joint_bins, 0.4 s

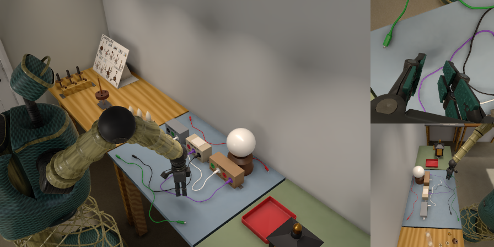R joints 151 32 7 128 -58 -37 61, 568 -307 98, 1 1 -100, 33 95 1, 34. Torso joints 581. Camera 212 -1362 1335, 28 74 -61, 92 -39 -6

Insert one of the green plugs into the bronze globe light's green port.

145 136 85 140 116 144 146 78 128
